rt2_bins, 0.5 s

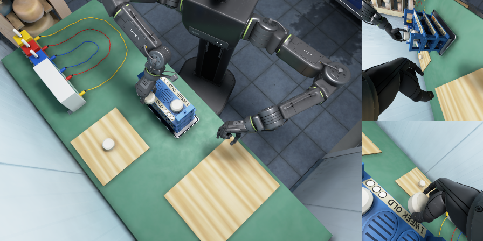R 501 -96 213, 1 0 -100, 96 -27 1, 33, tips 13 9 104, 12 70 105, 5 38 54, -8 35 48, -18 35 44. L 518 259 207, 64 1 -76, 0 100 1, 30, tips 13 -10 104, 13 -68 106, 5 -37 62, -8 -34 56, -18 -32 50. Base. Camera 762 177 1123, -25 -11 -96, -45 89 1

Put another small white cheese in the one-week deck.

0 98 156 108 127 128 132 199 128 128 128 128 128 128 128 128 128 128 128 128 128 128 128 128 128 128 128 128 128 159 128 128 128 128 128 128 128 128 128 128 128 128 128 128 128 128 128 128
